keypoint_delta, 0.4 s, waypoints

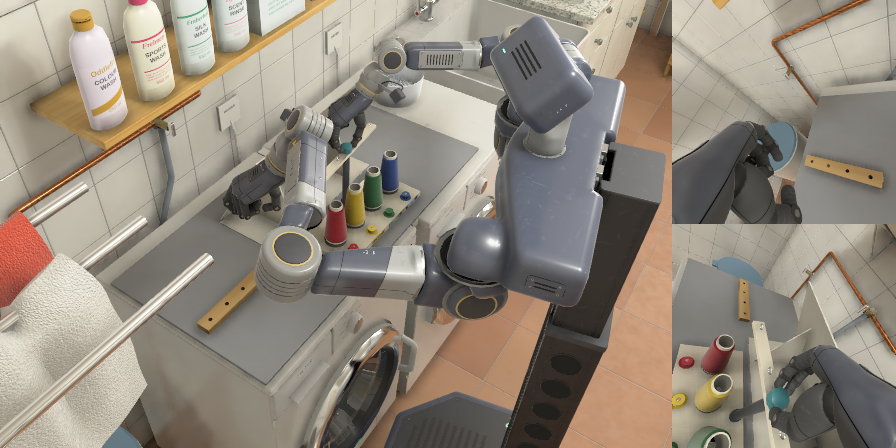R 27 1004 1306, 1 100 -1, -93 1 -37, 21, tips 15 30 124, 23 66 125, 6 65 125, -10 41 58, -22 40 52. L -162 930 984, 0 100 0, 99 0 16, 18, tips 17 -24 107, 17 -70 108, 6 -43 74, -10 -40 66, -21 -39 60. Base. Camera 1229, 0 70 72, 100 0 0

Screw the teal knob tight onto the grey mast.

R500501498486499480511499522t501510497i499495499m501494497r500500500l500501499 L500500500504499501495499499t500500500i500499499m500500499r500500499l500500500 B500500500
